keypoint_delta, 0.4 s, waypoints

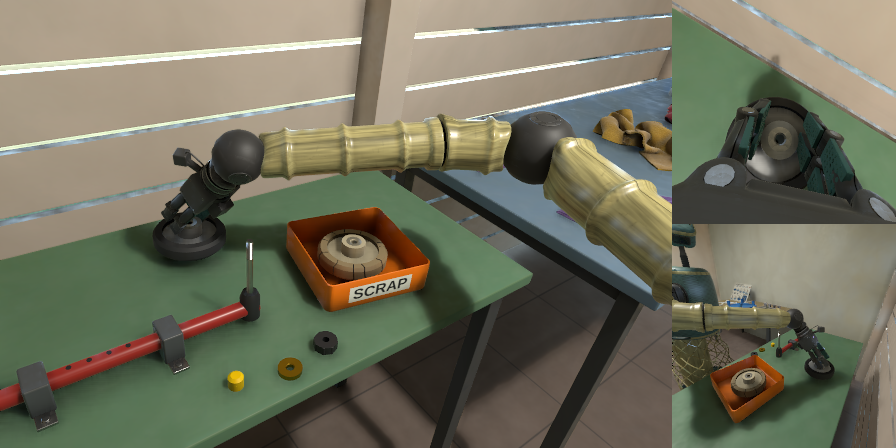R -242 541 828, -52 76 39, 61 0 79, 46. Camera 628, 5 54 84, 100 -9 0

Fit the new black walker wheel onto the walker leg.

R570379417503499502487499489
